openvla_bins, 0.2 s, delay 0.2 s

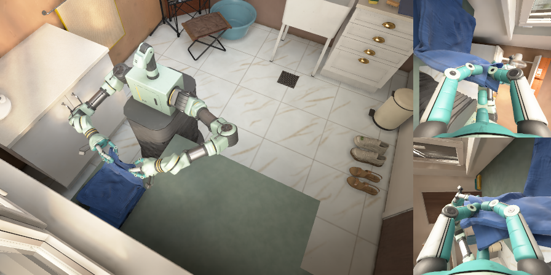R -450 106 1232, 67 73 -14, 16 4 99, 4, tips 0 -11 145, 10 1 143, -5 8 143. L -352 153 1211, -90 16 41, -41 3 -91, 4, tips 0 11 144, 9 -2 142, -9 -4 143. Base. Camera 2183, 0 -49 -87

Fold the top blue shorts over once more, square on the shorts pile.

126 136 124 135 133 131 40 128 128 128 128 128 128 128 128 128 124 135 124 133 129 128 34 128 128 128 128 128 128 128 128 128 128 128 128
